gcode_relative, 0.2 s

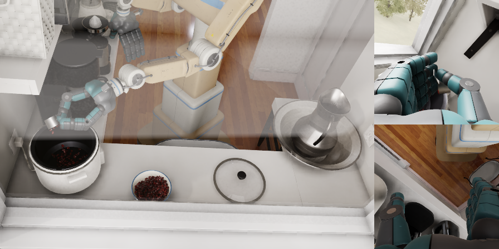R 305 -242 42, 0 0 -100, 0 100 0, 156, tips 0 -96 181, 43 93 184, 14 93 184, -14 93 184, -43 93 184. L 861 190 270, 98 -3 -18, 7 -86 50, 0, tips 0 11 177, 43 -8 183, 14 -8 183, -14 -8 183, -43 -8 183. Camera 1168 918 1166, -51 -40 -76, -72 69 12

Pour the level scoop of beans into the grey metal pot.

T2 G91 G1 X0.0 Y-0.2 Z0.0 A7.4 B0.0 C-1.3 S0.0
